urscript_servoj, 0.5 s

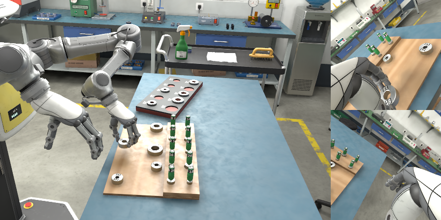R joints 51 94 -16 115 -91 87 -141, 495 -356 261, 0 0 -100, 100 0 0, 104, tips 9 -10 133, 25 112 135, 7 113 135, -11 113 131. L joints 91 47 -95 138 41 -75 104, 518 -1 52, 3 -1 -100, -95 32 -4, 38, tips 14 -23 134, 25 -77 135, 7 -78 135, -11 -45 61. Torso joints 590. Base. Camera 795 -954 694, -12 88 -46, 99 15 3
servoj([0.8942, 1.6339, -0.2721, 2.0063, -1.5865, 1.5189, -2.4691]) # right
rq_move(0) # right
set_thumb([0.009, -0.010, 0.133]) # right
set_index([0.025, 0.112, 0.135]) # right
set_middle([0.007, 0.113, 0.135]) # right
set_ring([-0.011, 0.113, 0.131]) # right
servoj([1.5949, 0.8174, -1.6641, 2.4029, 0.7084, -1.3037, 1.8134]) # left
rq_move(161) # left
set_thumb([0.014, -0.023, 0.134]) # left
set_index([0.025, -0.077, 0.135]) # left
set_middle([0.007, -0.078, 0.135]) # left
set_ring([-0.011, -0.045, 0.061]) # left
set_torso([0.590])
set_base([0.000, 0.000, 0.0000])

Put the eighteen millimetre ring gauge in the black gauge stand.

servoj([0.8916, 1.6349, -0.2717, 2.0057, -1.5867, 1.5168, -2.4704]) # right
servoj([1.5826, 1.1187, -1.6795, 2.5090, 0.7418, -1.3140, 1.8343]) # left
rq_move(197) # left
set_thumb([0.014, -0.034, 0.132]) # left
set_index([0.025, -0.072, 0.134]) # left
set_middle([0.007, -0.072, 0.134]) # left
set_ring([-0.011, -0.046, 0.060]) # left
set_base([0.000, 0.000, -0.0006])
